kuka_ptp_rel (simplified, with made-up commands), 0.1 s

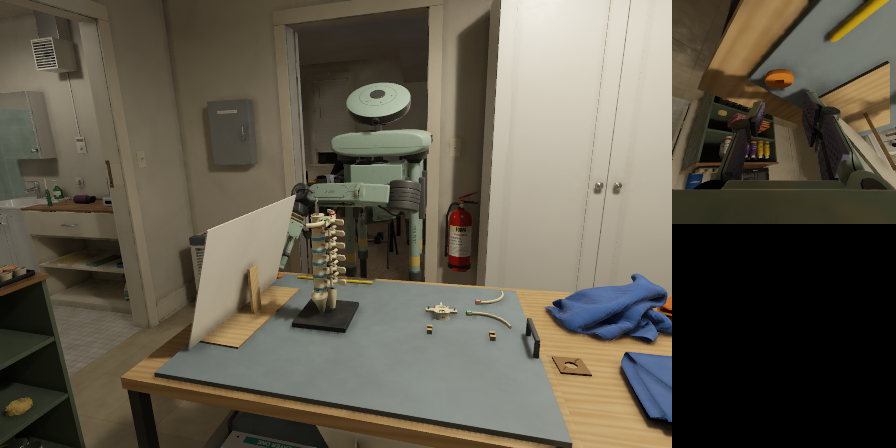R joints -30 106 77 138 102 79 113, 561 -285 929, 45 -31 -84, 70 70 12, 49. Torso joints 621. Base. Camera 1683 259 1355, -93 -27 -24, -27 96 -4

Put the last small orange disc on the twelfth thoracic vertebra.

PTP_REL {A1 0.21, A2 -0.36, A3 1.32, A4 0.57, A5 1.40, A6 -0.32, A7 -0.84}
